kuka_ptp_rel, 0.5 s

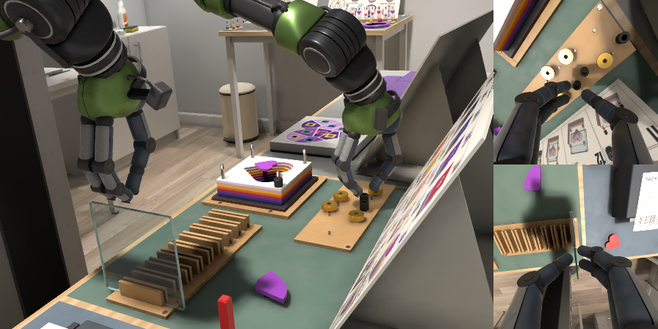R joints 4 -9 106 36 -97 91, 407 -189 167, 0 -7 -100, 0 -100 7, 7, tips 0 -13 145, 12 11 147, -12 11 147. L joints -12 22 48 -35 -53 -111, 592 154 53, -8 -5 -100, 77 64 -10, 16, tips 0 17 145, 12 -16 146, -12 -16 147. Torso joints 827. Base. Camera 850 -637 414, -48 80 -36, 87 49 -8

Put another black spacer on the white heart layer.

R: PTP_REL {A1 -0.01, A2 0.04, A3 -0.06, A4 0.00, A5 0.00, A6 0.01}
R: GRIP(6.8)
L: PTP_REL {A1 0.57, A2 -0.45, A3 0.30, A4 3.04, A5 3.57, A6 -8.34}
L: GRIP(15.7)
